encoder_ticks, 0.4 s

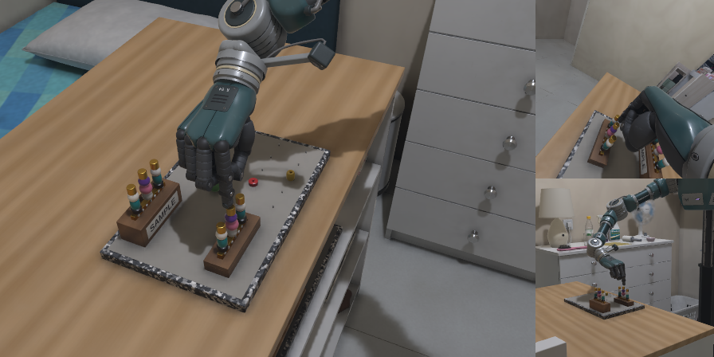R joints 63 25 -101 56 -28 52 82, 533 10 112, -14 34 -93, -1 94 34, 0, tips 21 44 81, 17 48 125, 6 43 74, -10 40 67, -23 39 60. Torso joints 870. Base. Camera 276 401 571, 33 -66 -68, -90 -45 -1
2770,2338,901,2688,1727,2640,2983,0,21,44,81,17,48,125,6,43,74,-10,40,67,-23,39,60,870,0,0,2048

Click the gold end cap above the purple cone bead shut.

2761,2335,905,2670,1729,2652,2970,0,21,44,81,18,47,125,6,43,74,-10,40,66,-22,39,60,870,0,0,2048
